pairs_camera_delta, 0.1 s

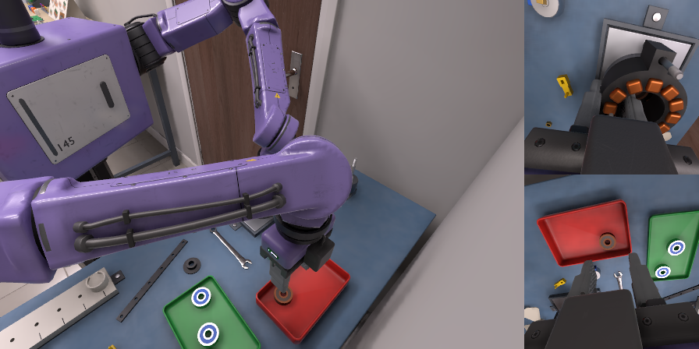R 46 152 423, -2 73 68, -72 46 -51, 44. L 23 69 656, -1 73 68, -70 -50 52, 28. Base. Camera 544, 1 -73 -68

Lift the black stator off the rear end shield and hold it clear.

R: position x=+0 y=+0 z=+0 | L: position x=-1 y=-4 z=-2 rotation rx=+0.0 ry=+0.1 rz=+0.1 grip=-28 | base forward=+0 left=+0 turn_left=+0.0
